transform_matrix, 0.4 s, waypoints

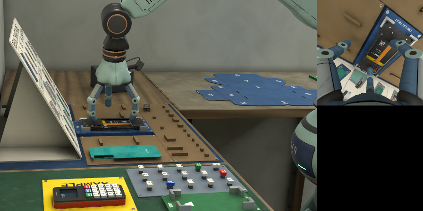R 563 -90 40, 1 -16 -99, -12 98 -16, 100, tips 0 -58 147, 50 29 147, -50 29 147. Base. Camera 622 1274 435, -13 -96 -26, -99 12 6
matrix: -0.993 -0.118 0.008 0.563 -0.118 0.981 -0.155 -0.090 0.011 -0.155 -0.988 0.040; gripper: 0.100; thumb: 0.000 -0.058 0.147; index: 0.050 0.029 0.147; middle: -0.050 0.029 0.147
base: 0.000 0.000 0.000

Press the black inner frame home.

matrix: -0.993 -0.117 0.013 0.563 -0.118 0.982 -0.148 -0.089 0.004 -0.149 -0.989 0.027; gripper: 0.101; thumb: 0.000 -0.059 0.147; index: 0.051 0.029 0.147; middle: -0.051 0.029 0.147
base: 0.000 0.001 0.000
